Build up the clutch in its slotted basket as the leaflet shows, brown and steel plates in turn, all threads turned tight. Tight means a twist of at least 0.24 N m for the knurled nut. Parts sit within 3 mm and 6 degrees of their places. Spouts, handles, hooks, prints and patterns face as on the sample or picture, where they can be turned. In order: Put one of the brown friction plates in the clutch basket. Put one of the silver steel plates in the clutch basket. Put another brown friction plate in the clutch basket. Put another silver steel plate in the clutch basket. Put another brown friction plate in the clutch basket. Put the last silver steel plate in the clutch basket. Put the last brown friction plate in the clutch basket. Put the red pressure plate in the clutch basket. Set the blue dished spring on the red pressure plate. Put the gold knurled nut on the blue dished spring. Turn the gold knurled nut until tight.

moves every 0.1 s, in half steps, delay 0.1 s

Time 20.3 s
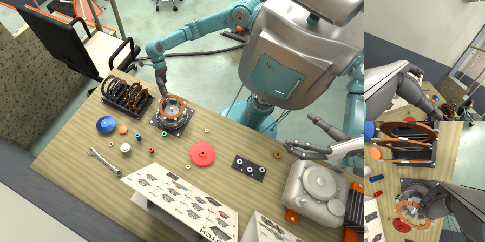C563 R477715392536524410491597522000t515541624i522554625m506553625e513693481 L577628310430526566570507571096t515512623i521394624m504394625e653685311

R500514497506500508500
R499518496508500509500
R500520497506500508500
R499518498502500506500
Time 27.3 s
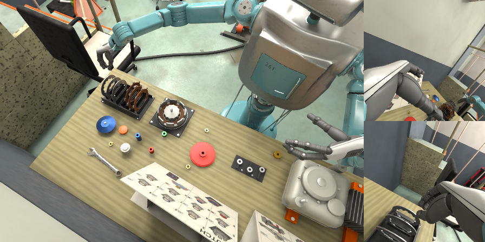C563 R405699424487595470412503548011t515534624i524560625m506560625e492662470 L576628310430526566570507571096t515512623i521394624m504394625e653685311

R493506501
hold
hold
hold
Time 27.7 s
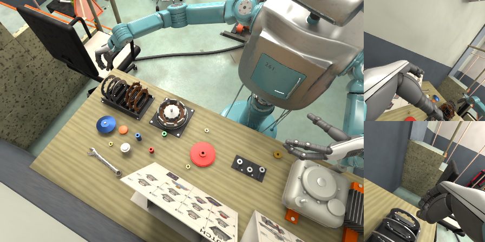C563 R403701424485594471412501547011t515534624i524560625m506560625e492663469 L577628310430526566570507571096t515512623i521394624m504394625e653685311

R500506497
R500514494501500502500
R499526490
R500534487500500503500
R498538486500500503500
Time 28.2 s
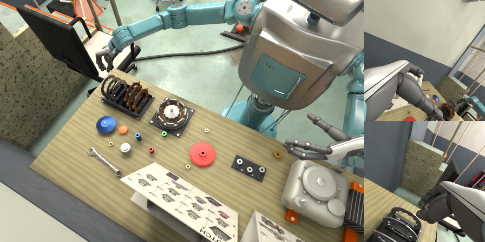C563 R402703423485595471412500547011t515534624i524560625m506560625e492664468 L577628310430526566570507571096t515512623i521394624m504394625e653685311

R497536487
R497532490501500502500
R496526493t500502500i500498500m500497500
R498518494t500504500i500496500m500495500
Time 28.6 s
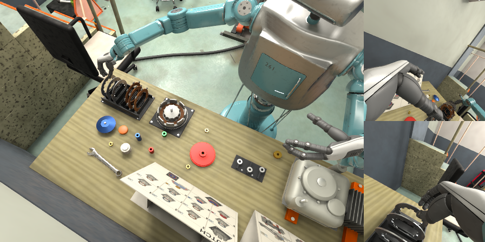C563 R402711420483594471412498547011t515534624i524560625m506560625e492668465 L577628310430526566570507571096t515512623i521394624m504394625e653685311

R499512496i500496500m500495500
Rt500503500i500496500m500495500
Rt500503500i500496500m500495500
Rt500503500i500495500
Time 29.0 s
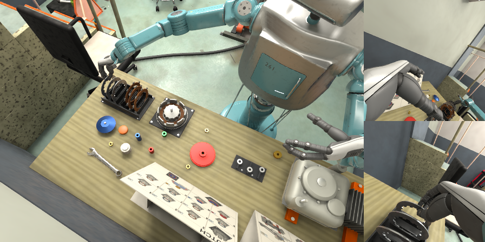C563 R402714420483594472412498547003t515538624i524556625m506554626e492669464 L577628310430526566570507571096t515512623i521394624m504394625e653685311

Rt500499500i500499500m500499499
Rt502515494i498494497m499492495
Rt504530485i497488493m498486491
Rt505538478i496483491m498481488
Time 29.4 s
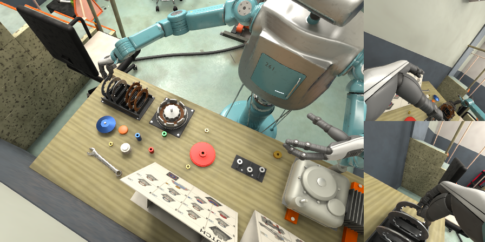C563 R402714420483594472412498547000t515539624i523552625m507552625e492669464 L577628310430526566570507571096t515512623i521394624m504394625e653685311

R500494500t505536479
R500488500t505536479
R500474500
R500458500m498481488
